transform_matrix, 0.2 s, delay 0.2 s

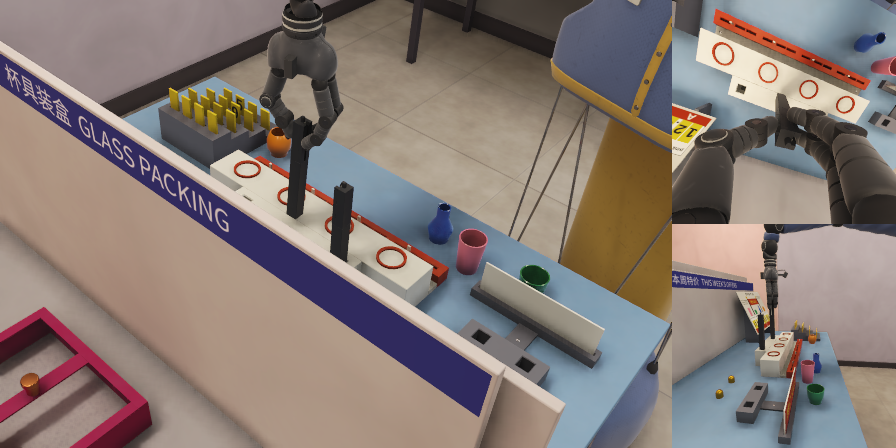R 785 -161 274, -1 1 -100, -55 84 1, 11, tips 0 -18 175, 15 13 176, -15 18 178. Base. Camera 1329 681 942, -45 -61 -65, -83 56 6
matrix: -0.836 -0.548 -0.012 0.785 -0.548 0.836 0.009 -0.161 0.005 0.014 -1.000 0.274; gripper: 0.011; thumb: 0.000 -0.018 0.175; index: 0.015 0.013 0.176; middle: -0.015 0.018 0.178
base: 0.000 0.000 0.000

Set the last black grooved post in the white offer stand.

matrix: -0.944 -0.329 -0.008 0.825 -0.329 0.944 0.005 -0.247 0.006 0.007 -1.000 0.266; gripper: 0.000; thumb: 0.000 -0.007 0.171; index: 0.015 0.011 0.176; middle: -0.015 0.004 0.173
